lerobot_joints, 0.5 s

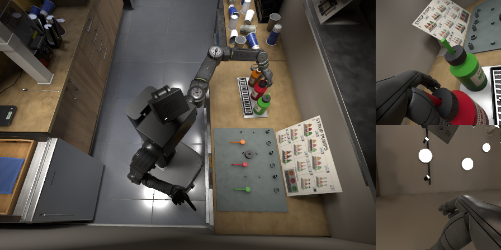R joints -20 14 -2 137 28 50 -29, 352 -244 372, 80 -18 57, -57 3 82, 81, tips 13 -10 103, 18 89 104, 3 90 105, -11 90 102, -24 88 86. L joints 87 109 -94 73 121 -59 -52, 306 682 174, -2 0 -100, -99 11 2, 76, tips 13 6 105, 20 -82 106, 6 -83 106, -8 -34 55, -18 -33 50. Torso joints 771. Base. Camera 381 -273 1275, -25 33 -91, 81 58 -1
{"right_j1.pos": -20.2, "right_j2.pos": 14.0, "right_j3.pos": -1.9, "right_j4.pos": 137.5, "right_j5.pos": 28.3, "right_j6.pos": 49.9, "right_j7.pos": -29.3, "right_grip.pos": 100, "right_thumb_x.pos": 12.5, "right_thumb_y.pos": -10.4, "right_thumb_z.pos": 103.3, "right_index_x.pos": 17.7, "right_index_y.pos": 89.1, "right_index_z.pos": 104.2, "right_middle_x.pos": 3.3, "right_middle_y.pos": 89.7, "right_middle_z.pos": 105.3, "right_ring_x.pos": -10.5, "right_ring_y.pos": 90.0, "right_ring_z.pos": 102.2, "right_little_x.pos": -23.7, "right_little_y.pos": 87.9, "right_little_z.pos": 85.7, "left_j1.pos": 86.9, "left_j2.pos": 109.2, "left_j3.pos": -94.0, "left_j4.pos": 73.3, "left_j5.pos": 120.6, "left_j6.pos": -58.7, "left_j7.pos": -51.5, "left_grip.pos": 94, "left_thumb_x.pos": 13.0, "left_thumb_y.pos": 6.1, "left_thumb_z.pos": 104.6, "left_index_x.pos": 20.0, "left_index_y.pos": -82.4, "left_index_z.pos": 105.8, "left_middle_x.pos": 5.7, "left_middle_y.pos": -82.8, "left_middle_z.pos": 105.6, "left_ring_x.pos": -8.2, "left_ring_y.pos": -33.9, "left_ring_z.pos": 55.1, "left_little_x.pos": -18.1, "left_little_y.pos": -33.0, "left_little_z.pos": 49.9, "t1.pos": 771.5, "forward.pos": 0.0, "left.pos": 0.0, "turn_left.pos": 0.0}

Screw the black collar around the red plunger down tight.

{"right_j1.pos": -20.2, "right_j2.pos": 13.9, "right_j3.pos": -2.0, "right_j4.pos": 137.7, "right_j5.pos": 28.3, "right_j6.pos": 49.7, "right_j7.pos": -29.5, "right_grip.pos": 100, "right_thumb_x.pos": 12.5, "right_thumb_y.pos": -10.3, "right_thumb_z.pos": 103.3, "right_index_x.pos": 17.8, "right_index_y.pos": 89.0, "right_index_z.pos": 104.3, "right_middle_x.pos": 3.3, "right_middle_y.pos": 89.6, "right_middle_z.pos": 105.3, "right_ring_x.pos": -10.6, "right_ring_y.pos": 89.9, "right_ring_z.pos": 102.2, "right_little_x.pos": -23.7, "right_little_y.pos": 87.8, "right_little_z.pos": 85.8, "left_j1.pos": 75.6, "left_j2.pos": 118.3, "left_j3.pos": -89.3, "left_j4.pos": 90.7, "left_j5.pos": 101.9, "left_j6.pos": -41.0, "left_j7.pos": -8.0, "left_grip.pos": 96, "left_thumb_x.pos": 13.0, "left_thumb_y.pos": 6.1, "left_thumb_z.pos": 104.7, "left_index_x.pos": 20.0, "left_index_y.pos": -83.9, "left_index_z.pos": 105.7, "left_middle_x.pos": 5.7, "left_middle_y.pos": -84.2, "left_middle_z.pos": 105.6, "left_ring_x.pos": -8.2, "left_ring_y.pos": -33.9, "left_ring_z.pos": 55.2, "left_little_x.pos": -18.0, "left_little_y.pos": -33.0, "left_little_z.pos": 49.9, "t1.pos": 770.9, "forward.pos": 0.0, "left.pos": -0.1, "turn_left.pos": 0.0}
